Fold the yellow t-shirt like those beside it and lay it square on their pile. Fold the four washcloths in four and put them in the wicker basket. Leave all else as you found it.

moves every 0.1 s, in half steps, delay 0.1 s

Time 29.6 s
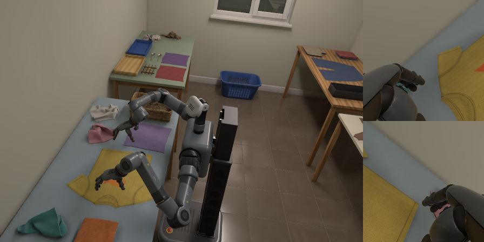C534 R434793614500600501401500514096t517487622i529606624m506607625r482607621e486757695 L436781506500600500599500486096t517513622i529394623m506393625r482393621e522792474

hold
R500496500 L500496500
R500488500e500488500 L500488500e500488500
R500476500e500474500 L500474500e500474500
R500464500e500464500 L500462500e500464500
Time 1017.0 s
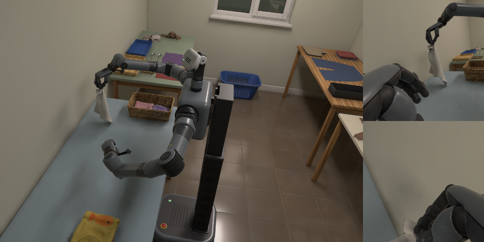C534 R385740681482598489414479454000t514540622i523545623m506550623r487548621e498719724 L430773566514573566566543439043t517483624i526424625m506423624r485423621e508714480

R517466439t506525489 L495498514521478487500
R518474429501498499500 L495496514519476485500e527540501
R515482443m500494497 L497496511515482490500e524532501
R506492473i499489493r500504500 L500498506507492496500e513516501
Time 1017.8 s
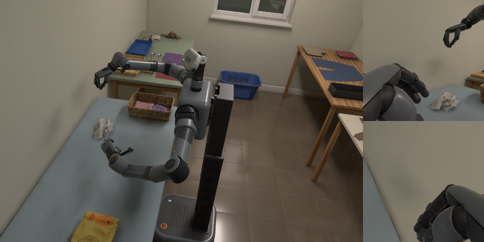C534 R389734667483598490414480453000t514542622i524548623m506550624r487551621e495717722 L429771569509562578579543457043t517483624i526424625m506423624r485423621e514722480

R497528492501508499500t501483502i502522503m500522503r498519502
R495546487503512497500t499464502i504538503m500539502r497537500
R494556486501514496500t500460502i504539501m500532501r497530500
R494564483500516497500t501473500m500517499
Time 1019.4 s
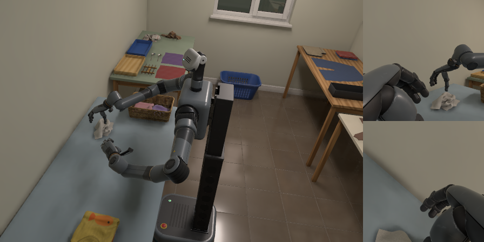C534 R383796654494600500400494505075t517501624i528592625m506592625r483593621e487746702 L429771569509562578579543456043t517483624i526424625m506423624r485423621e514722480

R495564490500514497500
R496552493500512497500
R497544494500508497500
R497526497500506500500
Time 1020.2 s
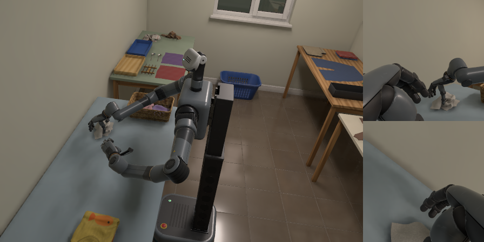C534 R382809652497600500401496515075t517501624i528592625m506592625r483593621e486751695 L429771569509562578579543456043t517483624i526424625m506423624r485423621e514722480

hold
R499504499
R499512499500498500500
R500520500
R501526501
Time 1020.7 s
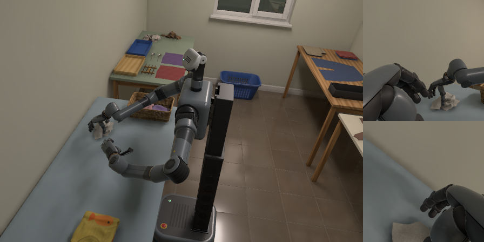C534 R382812652497600500401497514075t517501624i528592625m506592625r483593621e486752694 L429771569509562578579543456043t517483624i526424625m506423624r485423621e514722480

R500526500
R499524499
R499524499
R500526500
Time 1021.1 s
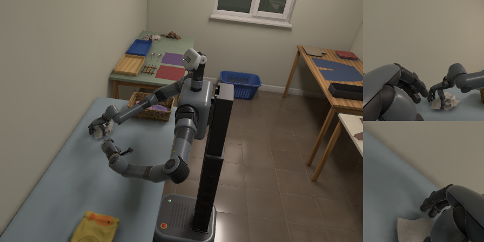C534 R382817651497600500401497514075t517501624i528592625m506592625r483593621e486753692 L429771569509562578579543456043t517483624i526424625m506423624r485423621e514722480

R500522500
R500516500
R503512500
R503510503t501502500
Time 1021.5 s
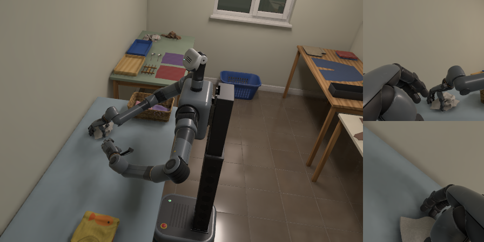C534 R382819651497600500401497514075t516501623i528592625m506592625r483593621e486753691 L430771569509562578579543456043t517483624i526424625m506423624r485423621e514722480

R501508501t502501500
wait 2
R501506501t501506500i500495500m500496500r500496500
Rt501507500m500495500r500495500
Ri499495500m500495500r500495500
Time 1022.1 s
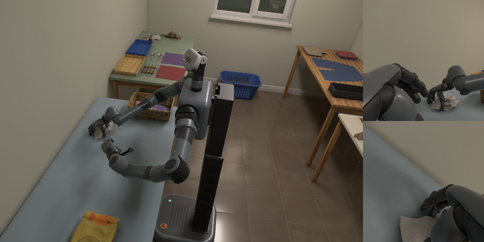C534 R382819651497600500401497514073t516501623i527589625m506590625r484590621e486754691 L430771569509562578579543456043t517483624i526424625m506423624r485423621e514722480

Rt501508501i499495500m500495500r500495500
R499504501t501508501i499495500m500495500r500495500
Ri500495500m500495500r500495500
Ri500495500m500495500r500495500
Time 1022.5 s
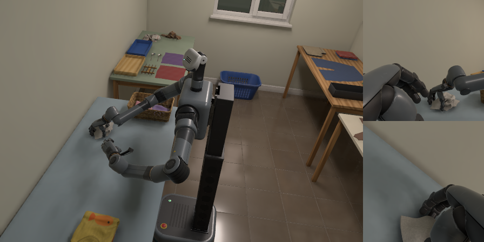C534 R382819651497600500401497514063t516504623i527583625m506584625r484584621e486754691 L430771569509562578579543456043t517483624i526424625m506423624r485423621e514722480

Ri500495500m500495500r500495500
R500504503i500495500m500495500r500495500
Ri500495500m500495500r500495500
Rt500505500i500495500m500495500r500495500
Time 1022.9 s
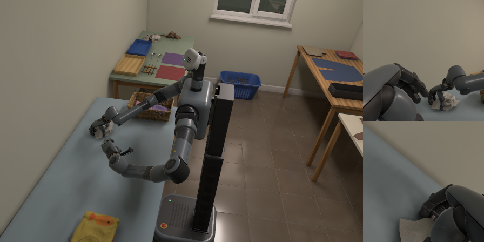C534 R382818651497600500401497514055t517506624i526577625m506578625r485578621e486754691 L430771569509562578579543456043t517483624i526424625m506423624r485423621e514722480

Rt500505500i500495500m500495500r500495500
Rt500506500i500495500m500495500r500495500
Rt500506500i500495500m500495500r500495500
Rt500507500i500495500m500495500r500495500
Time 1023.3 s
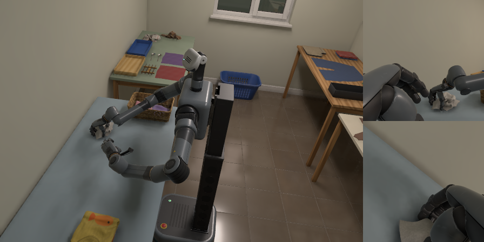C534 R382818651497600500401497514047t516508624i526571625m506571625r485572621e486754691 L430771569509562578579543456043t517483624i526424625m506423624r485423621e514722480

Ri500495500m500495500r500495500
Rt501507500i500495500m500495500r500495500
Rt501507500i500495500m500495500r500495500
Rt501508500i500495500m500495500r500495500
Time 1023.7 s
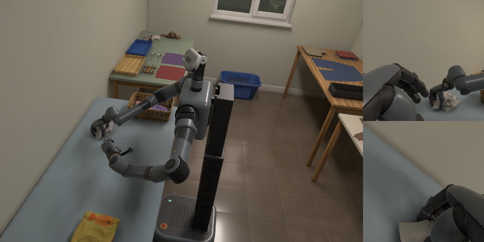C534 R382818651497600500401497514037t516512624i525564625m506565625r486566621e486754691 L430771569509562578579543456043t517483624i526424625m506423624r485423621e514722480

Rt500508500i500495500m500495500r500495500
Rt500508500i500495500m500495500r500494500
Rt500508500i499495500m500494500r501494500
Rt500508500i499494500m500494500r501494500
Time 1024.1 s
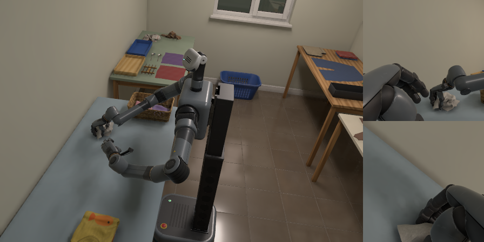C534 R382818651497600500401497514025t516517624i525558625m506559625r486559621e486754691 L430771569509562578579543456043t517483624i526424625m506423624r485423621e514722480

Rt501509500i499494500m500494500r501494500
Rt501509500i499494500m500494500r501494499
R499504501t501510500i499494499m500494500r501494499
Rt500510499m500495499r500495500
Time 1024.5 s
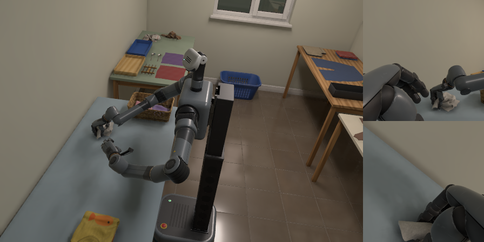C534 R382818651497600500401497514012t516523624i524552625m506552625r487552621e486754691 L430771569509562578579543456043t517483624i526424625m506423624r485423621e514722480

Rt500510499i500496499m500496499
Ri500497499m500498499
Rt502520495i499491496m500494497
Rt503530489i499484493m500491495
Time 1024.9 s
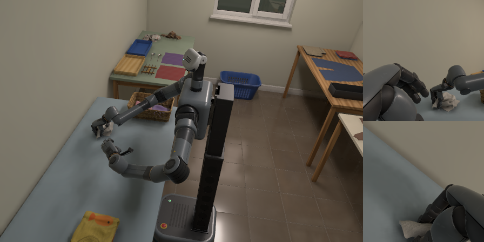C534 R382818651497600500401497514007t516527625i524551625m506550625r487549622e486754691 L429771569509562578579543456043t517483624i526424625m506423624r485423621e514722480

Rt504535486i498481491m500489494r500499499
R501504501
hold
R501504501
hold
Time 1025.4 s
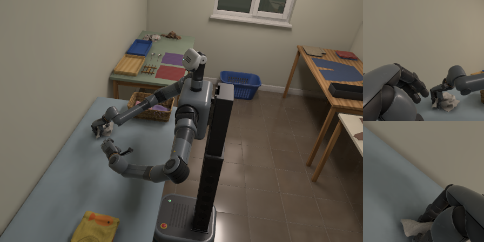C534 R382818651496600500401496514002t517531624i524550625m506549625r487549621e486754691 L429771569509562578579543456043t517483624i526424625m506423624r485423621e514722480

R501506501
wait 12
R501504501
hold
R501506501
hold
hold
hold
hold
hold
hold
hold
hold
R501494501
R501482501
R500470503501498501500
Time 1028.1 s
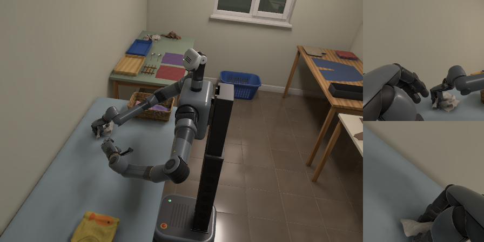C534 R382818651497600500401496514002t517531624i524550625m506549625r487549621e486753692 L429771569509562578579543456043t517483624i526424625m506423624r485423621e514722480

R501462501501496501500
R501454501501496501500
R501450501500496503500
R501448501499494501500
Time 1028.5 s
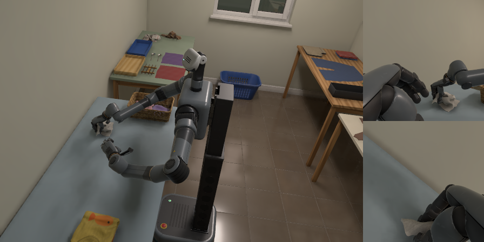C534 R382809652495600501401495511002t517531624i524550625m506549625r487549621e487751696 L429771569509562578579543456043t517483624i526424625m506423624r485423621e514722480

R503448503500494500500
R503446503501494501500
R504448501500494503500e498478523
R504448501499494501500
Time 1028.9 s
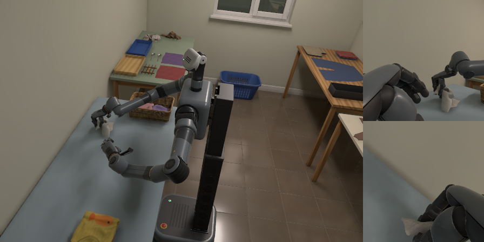C534 R383798652493600501400493507002t517531624i524550625m506549625r487549621e487747701 L429771569509562578579543456043t517483624i526424625m506423624r485423621e514722480

R504450501500494500500
R504454501500494500500
R503458503500496500500
R503468500500496500500
